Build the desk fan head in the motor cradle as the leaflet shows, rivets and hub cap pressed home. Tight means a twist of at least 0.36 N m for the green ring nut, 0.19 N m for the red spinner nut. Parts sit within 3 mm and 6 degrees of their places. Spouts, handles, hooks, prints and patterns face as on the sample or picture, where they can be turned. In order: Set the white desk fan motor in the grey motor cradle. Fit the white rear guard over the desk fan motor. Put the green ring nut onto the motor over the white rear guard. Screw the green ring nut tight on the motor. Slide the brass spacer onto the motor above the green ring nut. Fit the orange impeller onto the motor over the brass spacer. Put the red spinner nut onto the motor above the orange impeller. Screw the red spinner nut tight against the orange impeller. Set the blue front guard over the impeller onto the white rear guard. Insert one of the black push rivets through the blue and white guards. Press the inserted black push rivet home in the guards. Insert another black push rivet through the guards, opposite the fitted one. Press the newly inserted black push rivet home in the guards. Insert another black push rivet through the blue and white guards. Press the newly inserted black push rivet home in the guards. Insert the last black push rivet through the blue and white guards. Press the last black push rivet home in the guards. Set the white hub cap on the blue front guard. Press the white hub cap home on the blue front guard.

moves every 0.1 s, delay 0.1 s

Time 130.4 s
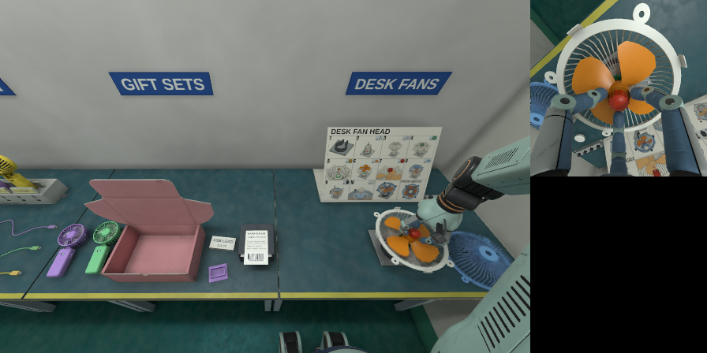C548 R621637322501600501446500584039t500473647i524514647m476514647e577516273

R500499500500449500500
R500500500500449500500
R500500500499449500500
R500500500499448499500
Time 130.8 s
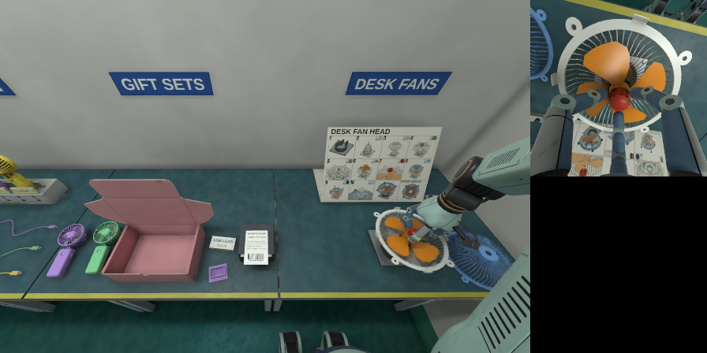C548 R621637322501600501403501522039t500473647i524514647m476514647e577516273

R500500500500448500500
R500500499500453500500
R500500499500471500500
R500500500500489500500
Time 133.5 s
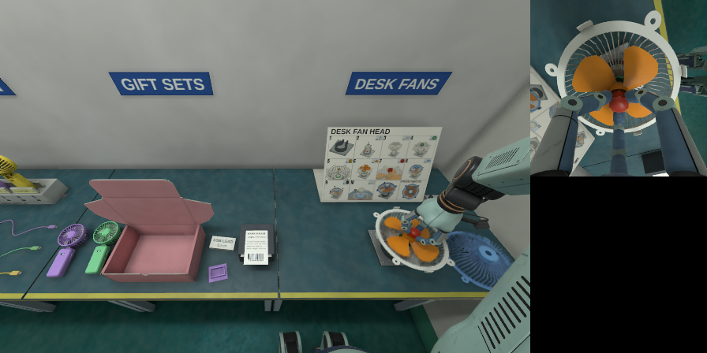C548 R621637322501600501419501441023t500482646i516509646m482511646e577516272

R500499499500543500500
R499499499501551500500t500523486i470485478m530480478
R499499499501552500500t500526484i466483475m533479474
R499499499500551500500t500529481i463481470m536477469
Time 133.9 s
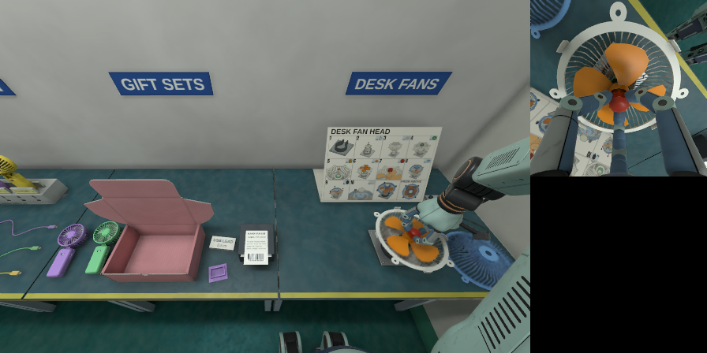C548 R620637322501600501401501488023t500482646i517509646m483511646e577515272

R500499500500552500500t500530480i463480468m537476467
R500499500500552500500
R499499500500552500500i463480469
R499498500500551500500
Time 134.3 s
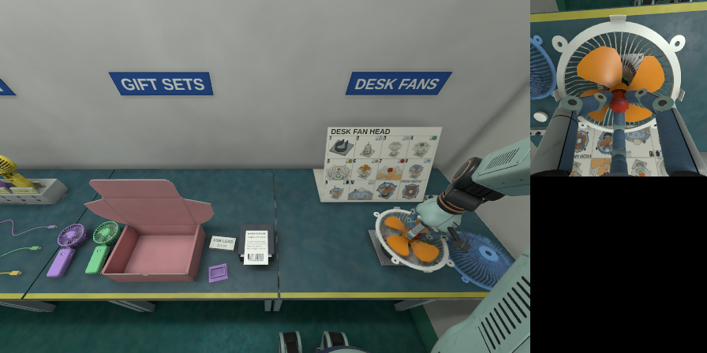C548 R620637322501600501422501562022t500482645i516510646m482511646e577515272

R499498500501551500500
R499499500501551500500
R499499500500551500500
R500499500500551500500
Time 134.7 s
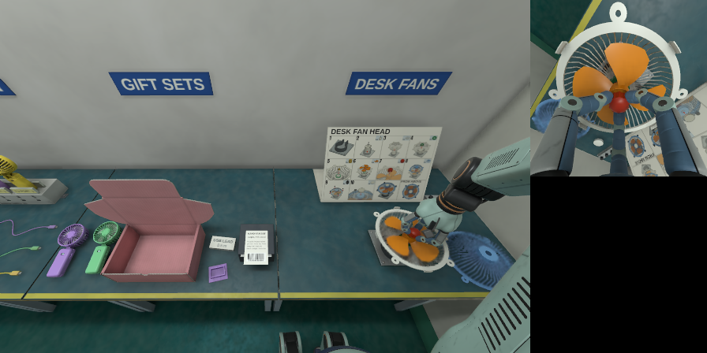C548 R620637322501600501488499599022t500482645i516510646m482511646e577515272

R500499501500552500500
R499499501501552500500
R499499500501551500500
R500499500500552500500
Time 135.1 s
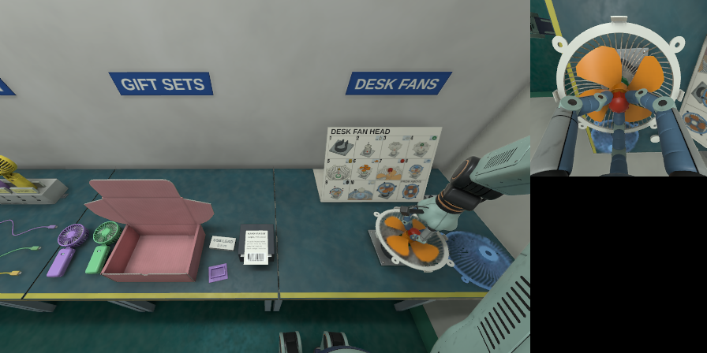C548 R620637322501600501561499579022t500482645i516510646m482511646e577515272

R500499501500552500500
R500499501501552500500
R500499500501552500500
R501498500500552500500
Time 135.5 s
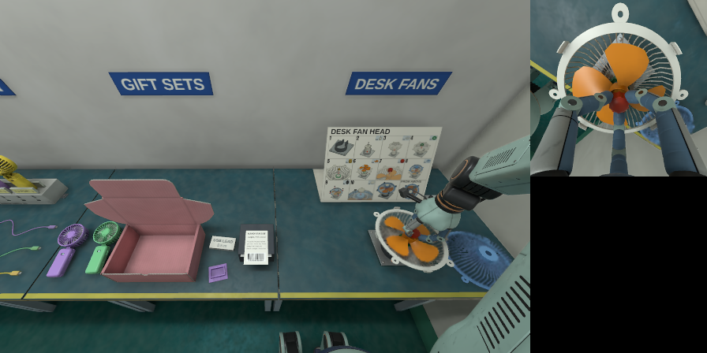C548 R620637322501600501599499513022t500482645i516510646m482511646e577516273

R501498500500552500500
R500499500501551500500
R500499500501551500500
R501499500500552500500t500529481i463481469m537475467
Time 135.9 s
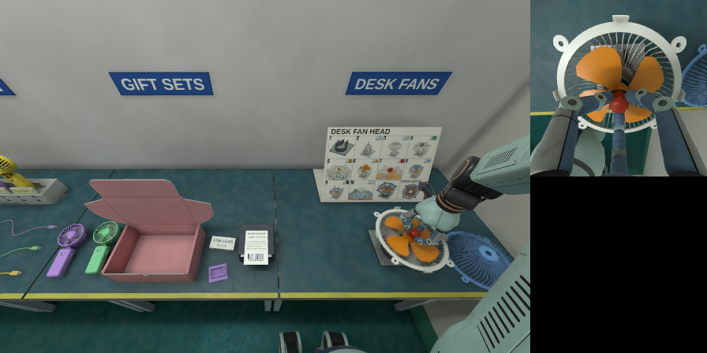C548 R620637322501600501580500440022t500482645i516510646m482511646e577516273

R501499500500552500500
R501499500501552499500
R500499500501552499500
R500499499500552500500
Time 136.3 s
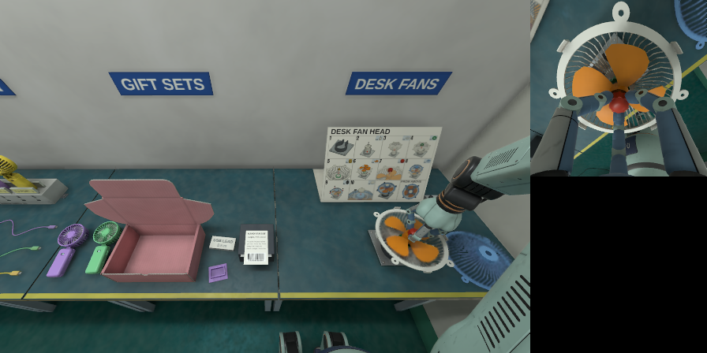C548 R621637322501600501514501401022t500482645i516510646m482511646e577516273

R500499499500548500500
R500499500500530500500
R500499500500510500500
Rt500524486i468484477m532478475
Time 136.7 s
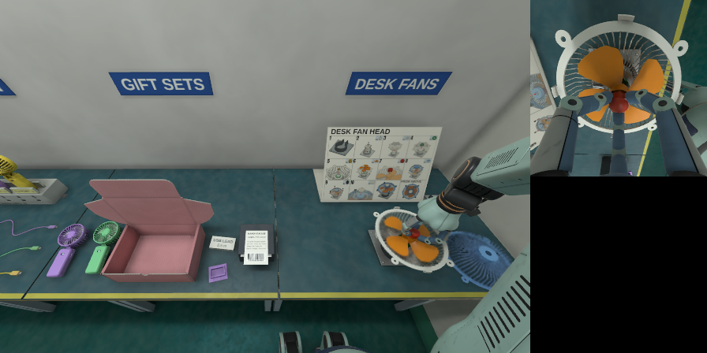C548 R620637322501600501451501413022t500482645i516510646m482511646e577516273

Rt499521489i472487482m528480480
Rt500516492i478490487m522484486
Rt500506497i492496496m508494496
R500499500t500499500i501500500m500501500
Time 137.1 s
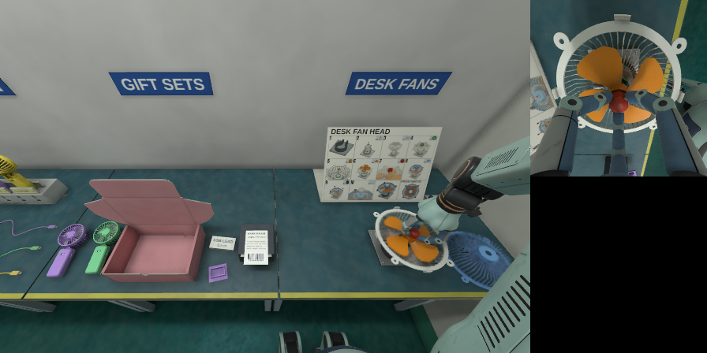C548 R621637322501600501450501413023t500481646i516510646m481510647e577516273

Rt500498500i502501500m498502500
Rt500496500i504502500m497503500
Rt500493500i506503500m495503500
Ri506503500m496502500
Ri504502500m498501500
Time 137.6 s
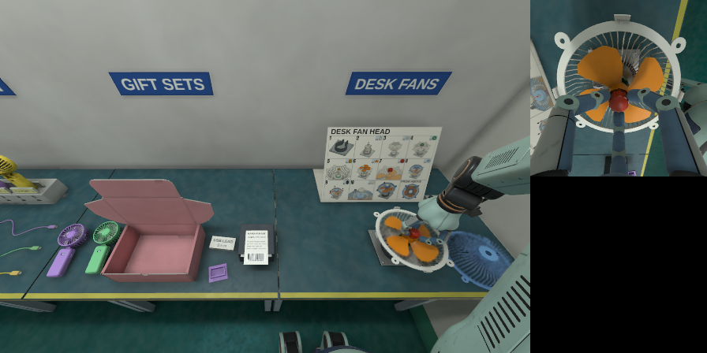C548 R621637322501600501450501413033t500476646i520512646m478513647e577516273

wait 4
Ri500499500
hold
hold
R500501500500479500500
R500501500500457500500
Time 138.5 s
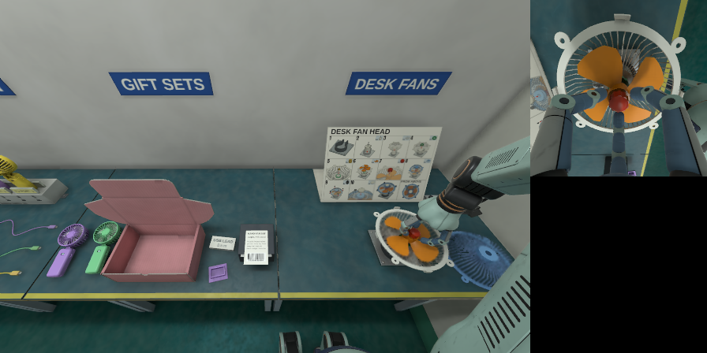C548 R621637322501600500450501413040t500472646i524514646m476514647e577516273

R500500500500449500500
R500499500500449500500
R500500500499448500500
R500500500499449500500
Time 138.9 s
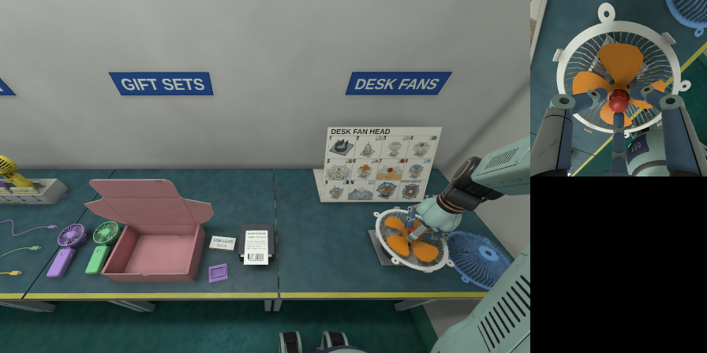C548 R621637322501600501519501402040t500472646i524514646m476514647e577516273

R500500500500449500500
R500500500500449500500
R500500500500448500500
R500500500499449500500
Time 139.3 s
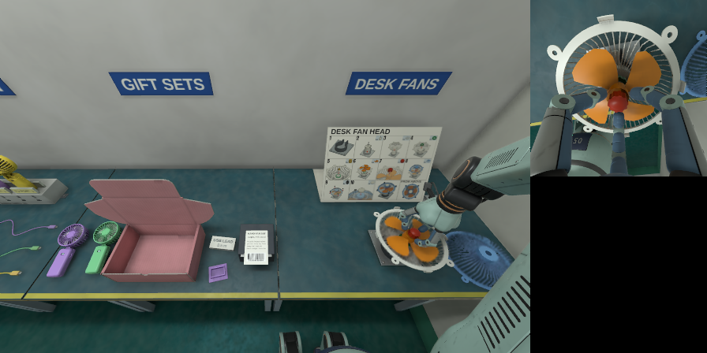C548 R621637322502600501583499444040t500472646i524514646m476514647e577516273

R500500500499449500500
R500500500499448501500
R500500500500448501500
R500500500500448500500
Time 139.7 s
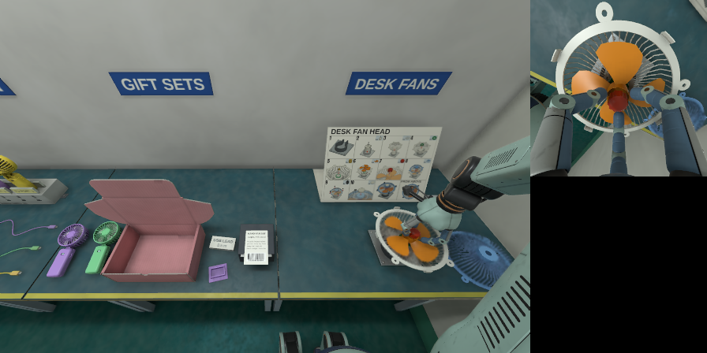C548 R621637322501600500598499518040t500472646i524514646m476514647e577516273

R500500500500448500500
R500500500499448500500
R500500500499449500500
R500500500500449500500
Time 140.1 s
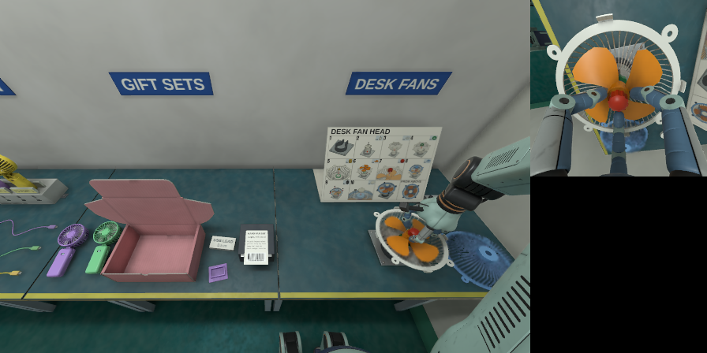C548 R621637322501600501557499582040t500472646i524514646m476514647e577516273

R500500500500449500500
R500500500500448500500
R500500500499449500500
R500500500499449500500
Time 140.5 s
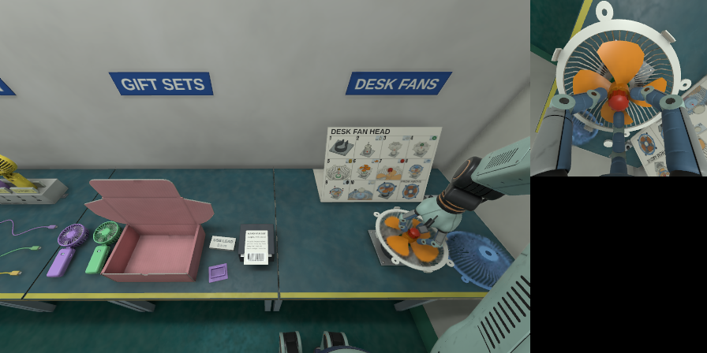C548 R621637322501600501482499598040t500472646i524514646m476514647e577516273

R500500500500448500500
R500500500500449500500
R500500500499449500500
R500500500499448500500
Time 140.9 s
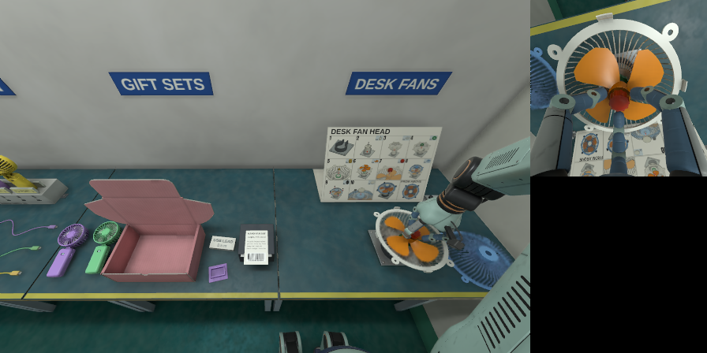C548 R621637322501600501419500558040t500472646i524514646m476514647e577516273

R500500500500449500500
R500500500500449500500
R500500500500449500500
R500500500500452500500
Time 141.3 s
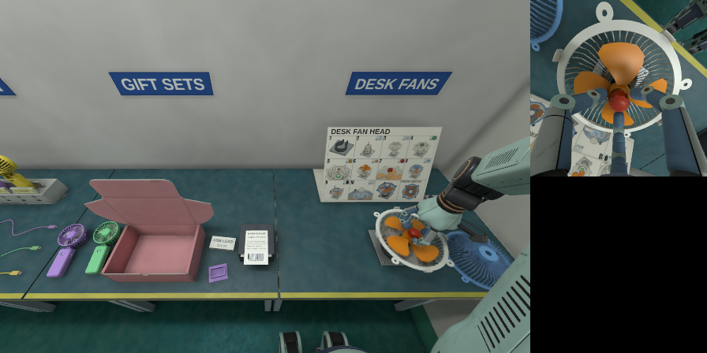C548 R621637322501600501401501483040t500472646i524514646m476514647e577516273

R500500500500470500500
R500500500500489500500
hold
hold
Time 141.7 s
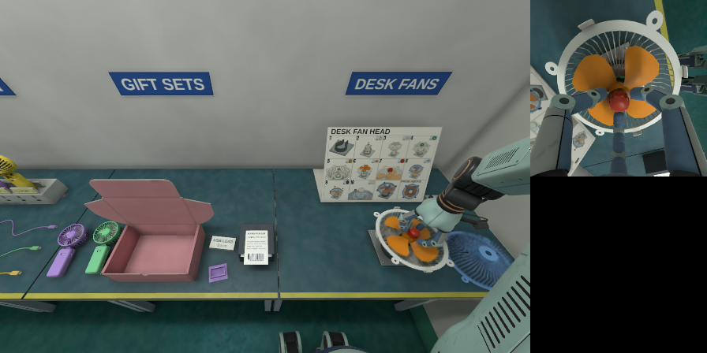C548 R621637322501600501420501441040t500472646i524514646m476514647e577516273

Rt500504500i496498500m505497500
hold
Rt500504500i496498500
Rt500504500i496498500m505497499
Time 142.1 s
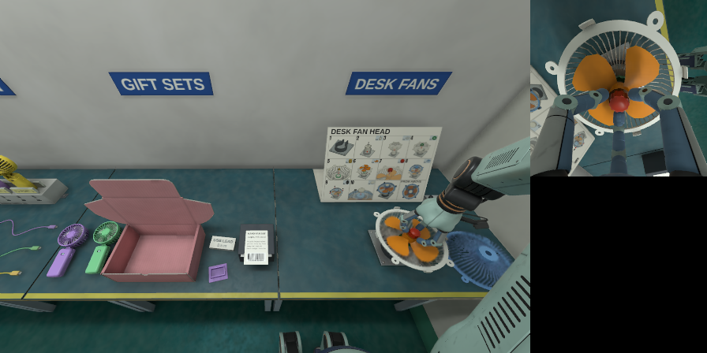C548 R621637322501600501419501441032t500476646i521512646m480512647e577516273

Rt500504500i496498500m505497499
Rt500504500i498499500m500499500
Rt500504500i500501500
Rt500506498i491495496m509495496
Rt500517491i475486485m525486485
Rt500528483i464479472m537479471
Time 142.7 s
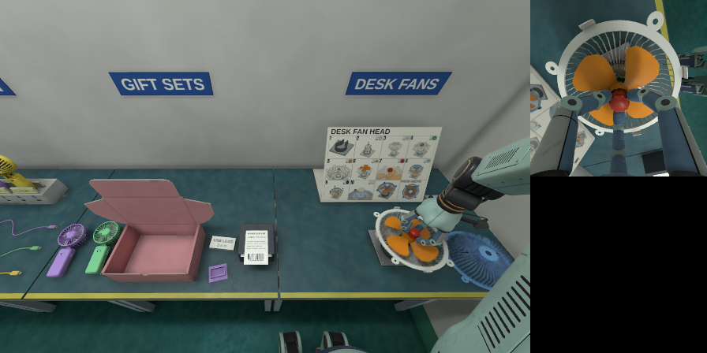C548 R621637322501600501419501441025t500481646i519511647m482510647e577516273

Rt500530480i462478468m538478467
Rt500529481m538479468
Ri462480469
Rt500528482
Ri461481469
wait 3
R500498500
hold
hold
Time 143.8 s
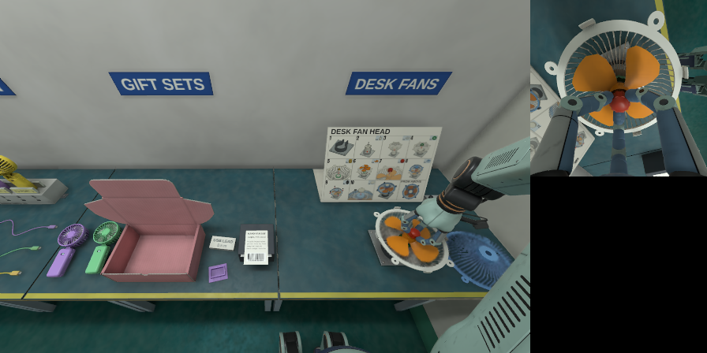C548 R621637322501600501419501441022t500483645i518509646m483510646e577516273

hold
R500499499500522500500
R500499499500544500500i461482468
R501499499500551500500
R501499499500551500500
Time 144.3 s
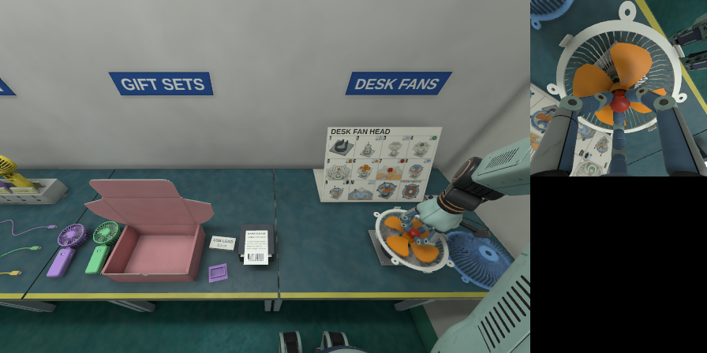C548 R621637322501600501402501479022t500483645i518509646m483510646e577516273

R500499499500551499500
R499499499500552499500
R499499499501552500500
R500499499501551500500i460483469
